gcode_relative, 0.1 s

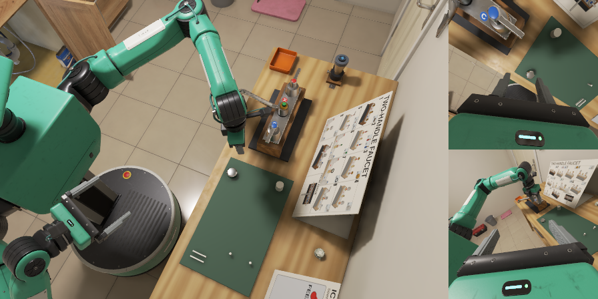R 389 -54 1180, 27 90 -35, 91 -36 -23, 110. L 583 300 983, 10 4 -99, 39 -92 0, 56. Base. Camera 798 -145 1937, -24 38 -90, 91 40 -7

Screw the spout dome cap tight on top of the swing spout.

T1 G91 G1 X0.0 Y-0.4 Z0.0
T2 G91 G1 X-4.6 Y-14.8 Z-13.8 A-0.7 B1.3 C2.0 S56.3
